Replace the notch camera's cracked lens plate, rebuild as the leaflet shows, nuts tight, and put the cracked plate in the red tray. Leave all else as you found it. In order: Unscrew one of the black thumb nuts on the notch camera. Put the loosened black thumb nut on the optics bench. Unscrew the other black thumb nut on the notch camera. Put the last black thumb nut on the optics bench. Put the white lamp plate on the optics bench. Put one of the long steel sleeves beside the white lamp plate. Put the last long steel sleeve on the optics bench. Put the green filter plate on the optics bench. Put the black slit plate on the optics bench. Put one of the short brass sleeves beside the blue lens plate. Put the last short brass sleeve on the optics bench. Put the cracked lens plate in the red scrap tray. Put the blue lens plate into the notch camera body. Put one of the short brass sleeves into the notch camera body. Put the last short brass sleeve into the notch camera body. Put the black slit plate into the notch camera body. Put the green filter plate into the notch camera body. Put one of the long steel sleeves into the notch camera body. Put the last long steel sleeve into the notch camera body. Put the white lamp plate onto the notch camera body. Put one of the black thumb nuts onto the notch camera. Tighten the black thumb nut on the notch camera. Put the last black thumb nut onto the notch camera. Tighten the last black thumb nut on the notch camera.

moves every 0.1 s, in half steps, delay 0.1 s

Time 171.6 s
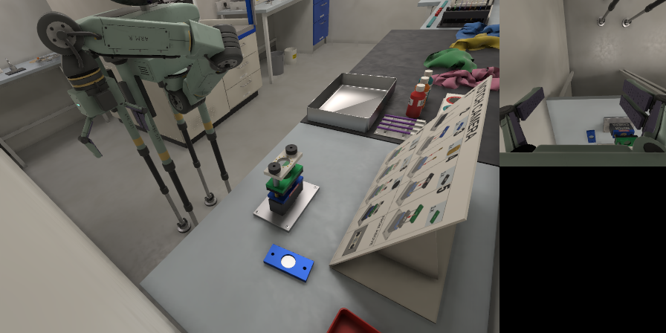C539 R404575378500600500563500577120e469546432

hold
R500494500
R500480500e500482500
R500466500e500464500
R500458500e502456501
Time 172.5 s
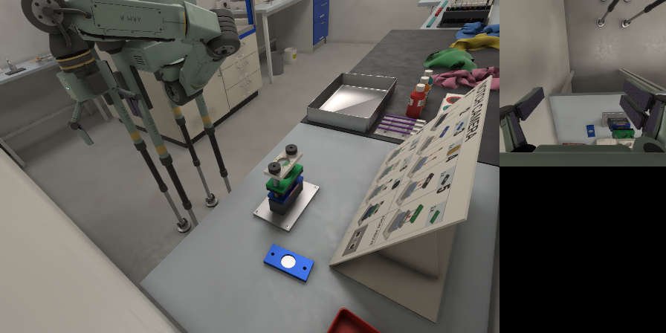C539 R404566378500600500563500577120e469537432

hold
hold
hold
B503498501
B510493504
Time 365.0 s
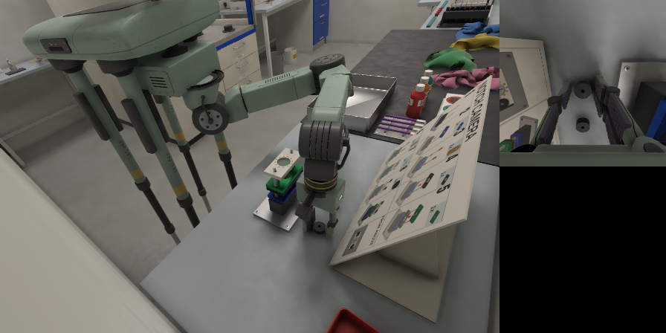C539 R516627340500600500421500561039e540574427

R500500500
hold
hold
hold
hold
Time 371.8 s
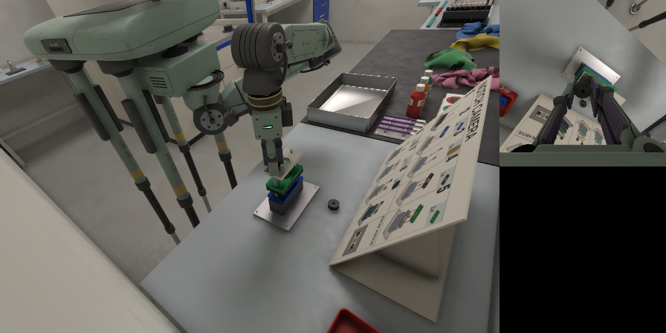C539 R494590358500600500516500599026e535556434

R500502500500618500500e500498504
R500502500500622500500e498494506
R500502500500620500500e502504501
R500502500500610500500e505512493
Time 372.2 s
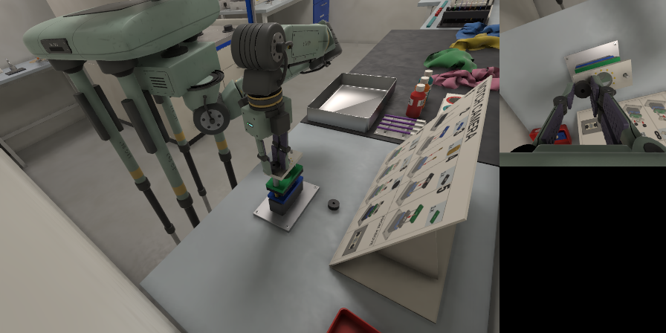C539 R494590358500600500587500550026e535556434

R500502500500572500500
R500502500500528500500
R500502500500506500500
hold
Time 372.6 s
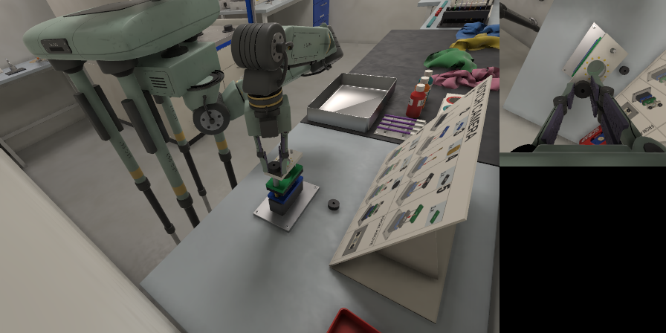C539 R494590358500600500600500499026e536558433

hold
R500502500500498500510
R500502500500498500508
hold
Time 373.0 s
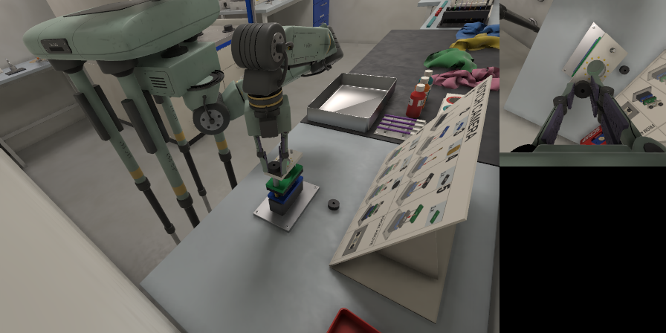C539 R494590358500600500600500499028e536558433

hold
R500500500500492500500
R500500500500452500500e485466520
R500500500500408500500
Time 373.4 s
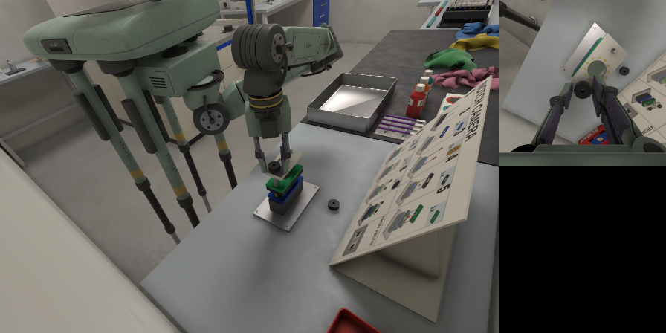C539 R494591358500600500600500505034e536558433

R500498500500386500500
R500498500500382500500e478460521
R500500500500380500500e493488508
R500500500498382499500e502504501
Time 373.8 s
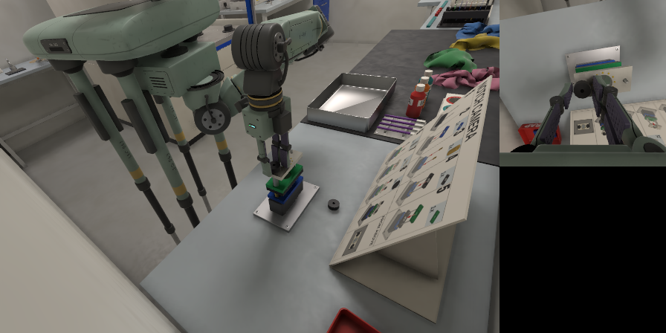C539 R494590358500600500564500577034e530547439

R500500500498382499500e504506500
R500498500500380500500e503504497
R500500500500380500500e501502498
R500500500500380500500e500500500
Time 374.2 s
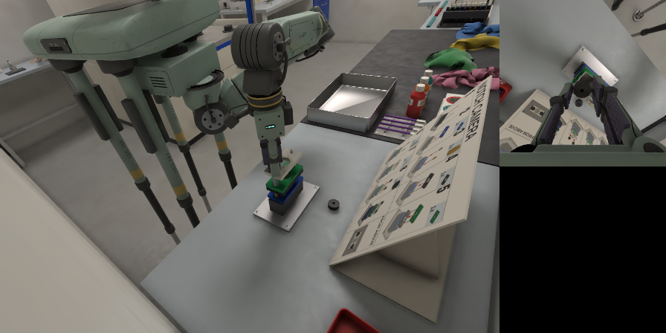C539 R494590358500600500472500596034e530547439

R500500500500380500500e500500500
R500500500500380500500e500500500
R500500500500382500500e500502500
R500498500500380500500e499498502
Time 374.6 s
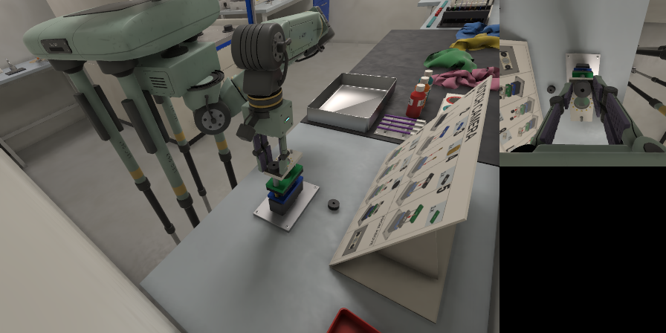C539 R494590358500600500413500549034e530547439

R500498500500382500500e499496502
R500500500500380500500e499496502
R500500500500382500500e499498502
R500500500500382500500e499500502
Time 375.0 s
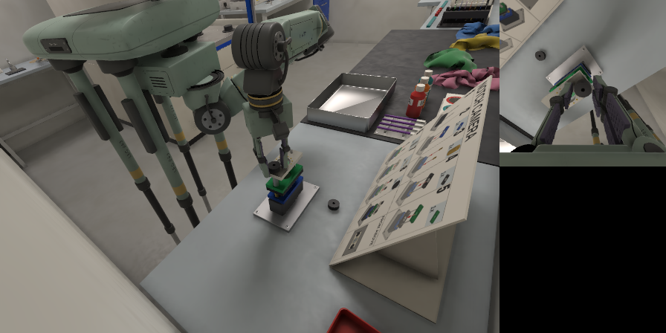C539 R494590358500600500407500464034e530547439

R500500500500382500500e500502500
R500500500500382500500e501504498
R500498500500380500500e503506497
R500498500500380500500e503504497
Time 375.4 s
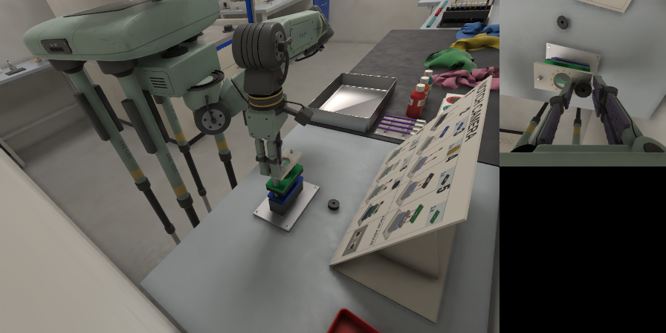C539 R494590358500600500467500406034e530547439

R500500500500380500500e495490502
R500502500500390500488e494490504
R500500500500430500500e497496501
R500500500500472500500
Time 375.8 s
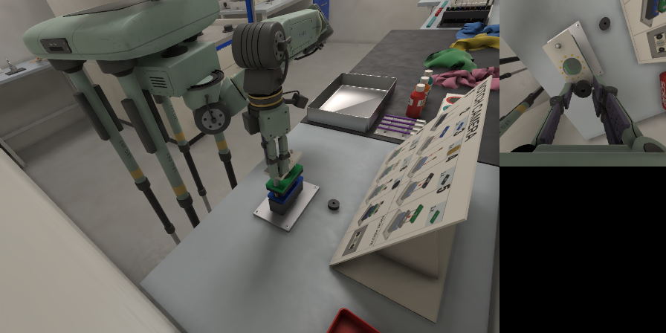C539 R494590358500600500546500411033e530546439

hold
hold
hold
R500500500500510500494
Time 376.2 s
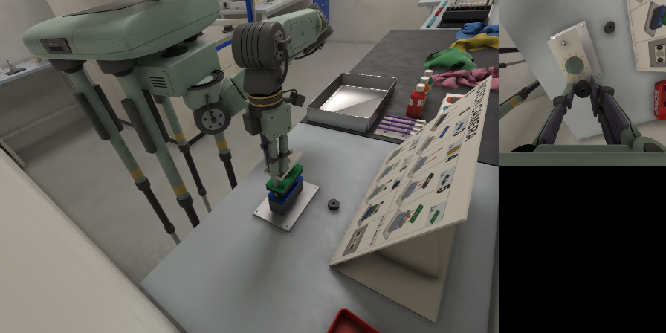C539 R494590358500600500551500414027e530546440

R500500500500550500500
R500500500500594500500e531560467
R500500500500616500500e529558466
R500500500500620500500e514530482
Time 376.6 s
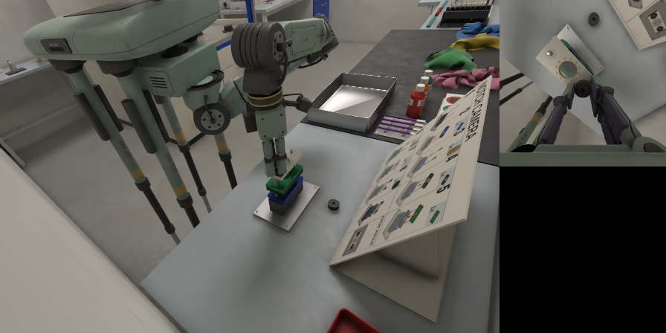C539 R494590358500600500507500400027e533552436

R500500500500624500500e506514492
R500500500500624500500e502508494
R500500500500624500500e500500500
R499500502500622500500e499498502
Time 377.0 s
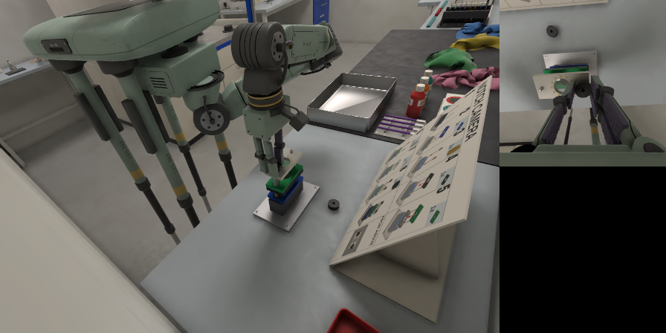C539 R494590358500600500426500433027e535557434

R499500502500620500500e497496501
R499500502500622500500e498498499
R499500502500620500500e498498499
R499500502501624498500e501500498
